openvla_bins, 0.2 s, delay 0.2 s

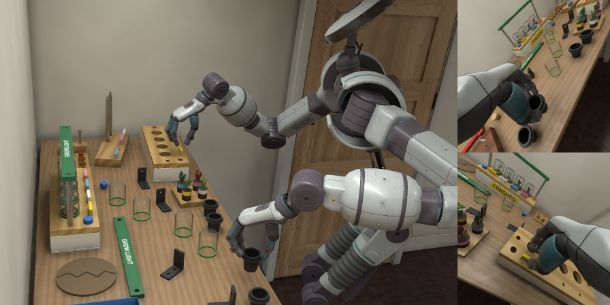R -183 -47 1933, -15 92 37, -93 0 -37, 23, tips 21 37 153, 33 80 154, 9 80 154. L 64 263 1325, -10 91 40, 96 19 -20, 42, tips 21 -26 153, 34 -89 154, 9 -88 154. Base. Camera 1732, 9 -91 -39

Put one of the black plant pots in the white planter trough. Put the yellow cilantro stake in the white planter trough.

150 141 102 129 123 123 48 128 128 128 128 128 128 128 128 128 110 102 147 128 128 128 58 128 128 128 128 128 128 128 128 128 128 128 128
